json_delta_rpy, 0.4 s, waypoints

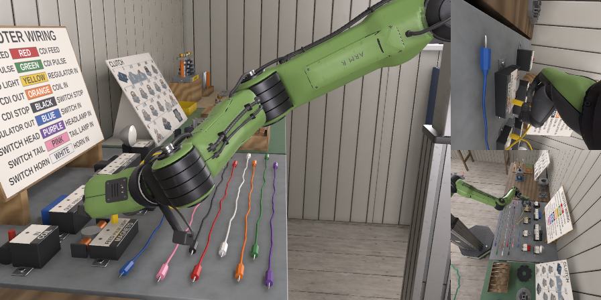R 249 -705 57, -78 -37 -51, 42 -91 2, 7, tips 17 31 106, 18 63 108, 6 43 72, -10 40 65. Base. Camera 861 -370 358, -94 -21 -28, -22 98 0

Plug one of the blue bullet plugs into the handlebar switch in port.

{"arm": {"position": {"x": 12.1, "y": 14.0, "z": 87.9}, "rotation": {"roll": -6.1, "pitch": 11.4, "yaw": 9.0}, "grip": 0.07, "thumb": {"thumb_x": 0.6, "thumb_y": 0.2, "thumb_z": 0.3}, "index": {"index_x": -0.4, "index_y": -0.2, "index_z": 0.0}, "middle": {"middle_x": -0.1, "middle_y": 0.9, "middle_z": 2.7}, "ring": {"ring_x": 0.0, "ring_y": 0.2, "ring_z": 1.5}}}
